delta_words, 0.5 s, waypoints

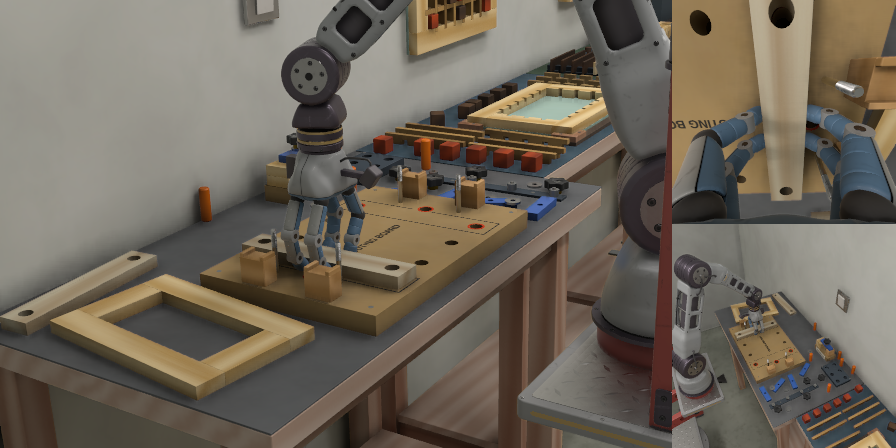R -37 515 1305, 0 100 0, -56 0 -83, 40, tips 18 -27 146, 18 29 146, -18 29 146, -18 -27 146. Base. Camera 531, -2 34 94, 100 5 0

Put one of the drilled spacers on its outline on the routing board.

R right 0 open 3t500499500i500501500m500501500r500499500 B500500500
